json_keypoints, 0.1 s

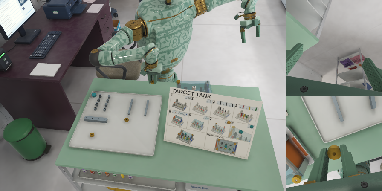R 356 -291 162, 0 1 -100, -74 -67 0, 23. L 428 378 231, 38 0 -92, 0 100 0, 110. Base. Camera 1189 -738 1056, -62 28 -73, 49 87 -8
{"right": {"points": [356.8, -292.5, 282.0, 372.1, -277.1, 162.1, 340.7, -305.8, 161.9]}, "left": {"points": [381.7, 378.3, 341.8, 427.7, 443.1, 230.9, 428.1, 313.1, 231.3]}, "base": [0.0, 0.0, 0.000]}

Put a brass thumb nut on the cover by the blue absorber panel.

{"right": {"points": [370.4, -260.7, 282.6, 376.0, -252.0, 162.6, 363.6, -267.7, 162.5]}, "left": {"points": [381.8, 378.4, 341.8, 427.7, 443.0, 230.8, 428.1, 313.1, 231.3]}, "base": [0.0, -0.1, 0.000]}
